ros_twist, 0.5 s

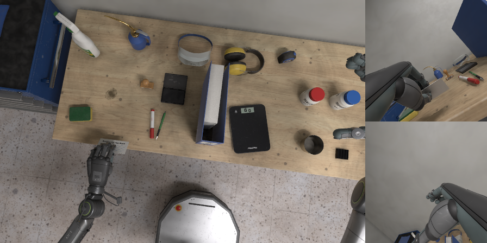R 705 -83 734, 13 97 -22, 99 -11 11, 114, tips 18 -13 147, 25 124 148, 5 125 149, -15 125 145, -33 123 122. L 542 492 92, 71 0 -70, -70 1 -71, 0, tips 19 -47 147, 25 -64 148, 5 -65 148, -15 -65 144, -33 -64 130. Camera 569 208 1170, 12 0 -99, 13 -99 1

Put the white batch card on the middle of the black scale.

right_twist: {linear: {x: -0.013, y: -0.001, z: -0.030}, angular: {x: 0.01, y: -0.10, z: 0.05}}
right_gripper: {position: 0.114}
right_thumb: {thumb_x: 0.000, thumb_y: 0.013, thumb_z: 0.004}
right_index: {index_x: 0.000, index_y: -0.007, index_z: 0.002}
right_middle: {middle_x: 0.000, middle_y: -0.006, middle_z: 0.000}
right_ring: {ring_x: 0.000, ring_y: -0.008, ring_z: 0.000}
right_little: {little_x: 0.000, little_y: -0.005, little_z: 0.003}
left_twist: {linear: {x: -0.002, y: -0.031, z: 0.009}, angular: {x: -0.03, y: -0.01, z: -0.07}}
left_gripper: {position: 0.000}
left_thumb: {thumb_x: 0.000, thumb_y: -0.002, thumb_z: -0.001}
left_index: {index_x: 0.000, index_y: 0.004, index_z: 0.000}
left_middle: {middle_x: 0.000, middle_y: 0.004, middle_z: -0.002}
left_ring: {ring_x: 0.000, ring_y: 0.000, ring_z: 0.000}
left_little: {little_x: -0.001, little_y: 0.005, little_z: 0.000}
